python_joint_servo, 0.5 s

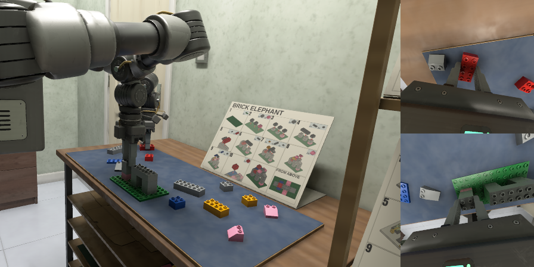R joints 102 -7 -107 106 -69 7 19, 396 36 855, 0 0 -100, 7 -100 0, 31. L joints 99 30 -125 71 -63 17 -65, 618 346 810, 0 0 -100, -31 -95 0, 31. Torso joints 665. Base. Camera 44 -755 1127, 61 77 -19, 79 -61 8
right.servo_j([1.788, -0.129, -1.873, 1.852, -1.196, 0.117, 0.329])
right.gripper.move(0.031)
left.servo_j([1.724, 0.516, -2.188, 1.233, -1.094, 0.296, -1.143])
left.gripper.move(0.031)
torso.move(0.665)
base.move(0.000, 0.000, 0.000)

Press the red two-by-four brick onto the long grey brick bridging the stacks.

right.servo_j([1.793, -0.126, -1.868, 1.861, -1.198, 0.118, 0.335])
right.gripper.move(0.044)
left.servo_j([1.779, 0.528, -2.126, 1.373, -1.161, 0.258, -0.993])
left.gripper.move(0.000)
